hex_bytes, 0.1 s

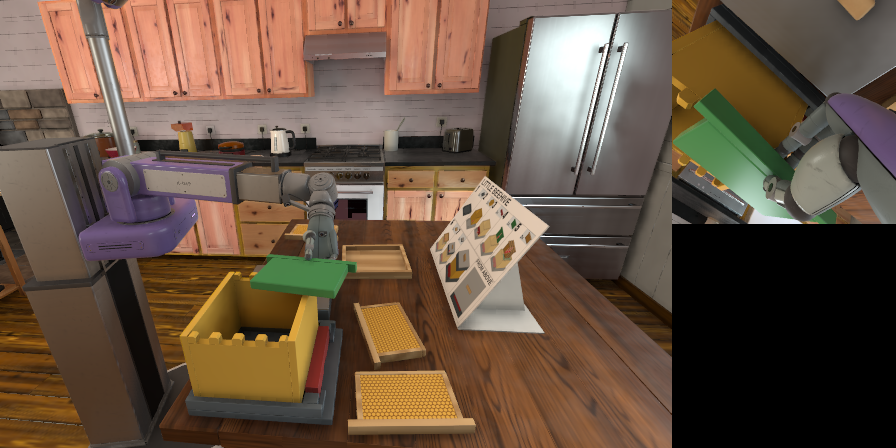R -65 330 618, -5 -6 -100, -1 100 -6, 13, tips 15 33 122, 21 61 122, 4 61 123, -13 60 120, -28 59 108. Base. Camera 494, -1 37 93, 100 3 0

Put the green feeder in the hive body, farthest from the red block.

80E7AA80C7D0859843FEE800800800800800800800800800800800800800800800800800800
